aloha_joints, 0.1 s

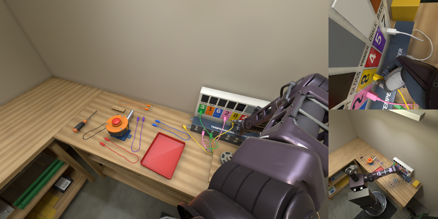R joints -37 97 -40 80 145 12 120, 270 -640 129, 84 -19 -51, -54 -41 -73, 2, tips 15 30 103, 13 49 106, 6 38 53, -9 36 47, -18 35 43. Torso joints 853. Base. Head -37 46. Camera 128 -38 728, 55 -42 -72, -60 -80 1
[-0.653, 1.700, -0.690, 1.397, 2.529, 0.201, 2.098, 0.02, 0.015, 0.030, 0.103, 0.013, 0.049, 0.106, 0.006, 0.038, 0.053, -0.009, 0.036, 0.047, -0.018, 0.035, 0.043, 0.853, 0.000, 0.000, 0.000, -0.644, 0.803]

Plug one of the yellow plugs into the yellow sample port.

[-0.648, 1.703, -0.699, 1.402, 2.524, 0.206, 2.105, 0.06, 0.015, 0.027, 0.103, 0.013, 0.052, 0.106, 0.006, 0.038, 0.053, -0.009, 0.036, 0.046, -0.018, 0.035, 0.043, 0.853, 0.000, 0.000, 0.000, -0.644, 0.803]
